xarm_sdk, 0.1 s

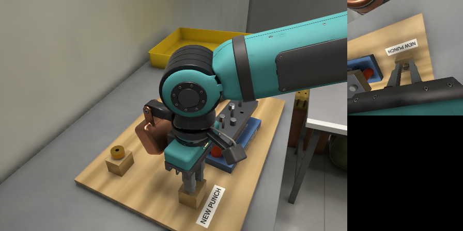R 671 270 76, 0 0 -100, 2 100 0, 22. Camera 511 548 480, 46 -65 -60, -84 -54 -6
arm.set_servo_cartesian([671.3, 270.0, 76.5, -179.9, 0.0, 178.9])
arm.set_gripper_position(171)

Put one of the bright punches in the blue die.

arm.set_servo_cartesian([671.3, 269.9, 74.3, -179.9, 0.0, 178.8])
